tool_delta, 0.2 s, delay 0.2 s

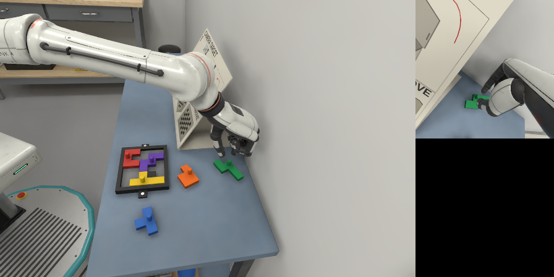R 97 479 478, -2 100 0, 97 2 25, 5, tips 21 47 176, 22 86 178, 9 61 105, -14 57 94, -30 55 85. Base. Camera 1352, 5 67 74, 100 -7 0

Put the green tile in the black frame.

R498509507498500500501t500500500i500500500m500500499r500500499l500500500 B500500500
